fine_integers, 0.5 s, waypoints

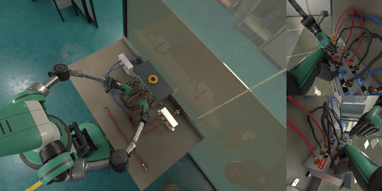R 694 -118 130, 82 1 -58, -1 100 1, 0, tips 17 37 124, 17 57 125, 6 45 63, -10 43 56, -22 42 51. L 640 34 178, 81 1 -58, -1 100 0, 7, tips 15 -31 124, 16 -63 125, 6 -44 75, -10 -40 66, -22 -39 60. Base. Camera 322 -361 1354, 28 24 -93, 81 -58 9
69355,-11773,12991,-103,21837,139,0,1726,3732,12393,1694,5653,12505,622,4522,6267,-1021,4270,5610,-2226,4156,5117,64036,3357,17817,-110,21930,122,705,1513,-3104,12386,1566,-6250,12538,639,-4366,7458,-1017,-4039,6564,-2166,-3919,5995,0,0,0

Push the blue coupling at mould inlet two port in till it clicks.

68564,-11473,12897,162,21721,-95,0,1615,5093,11917,1841,4261,12026,618,4523,6255,-1034,4311,5647,-2193,4159,5119,64533,3251,17472,-104,21983,134,721,1513,-3089,12389,1556,-6270,12538,661,-4355,7393,-1022,-4028,6562,-2138,-3923,5998,136,-24,-3
